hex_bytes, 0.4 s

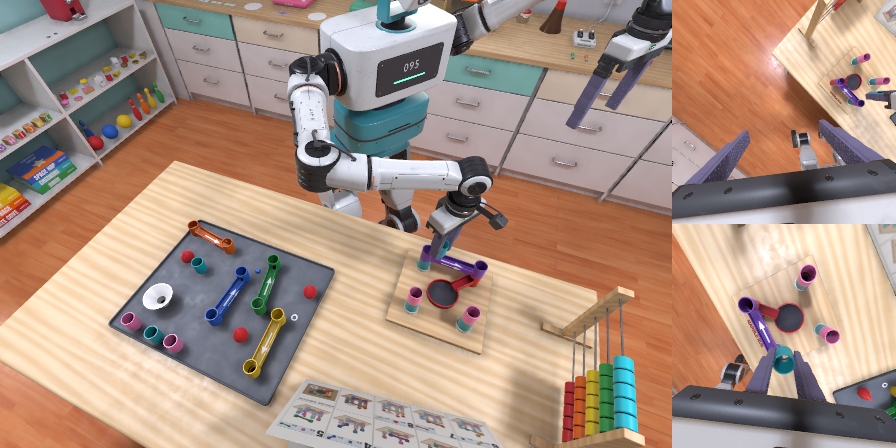R 252 729 494, -2 100 2, -83 0 -56, 33. L 568 460 675, 0 100 0, -86 0 -50, 128. Base. Camera 899, -1 78 62, 100 2 0

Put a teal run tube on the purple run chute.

AA547783C802826806D1E800800800800800800000800800800
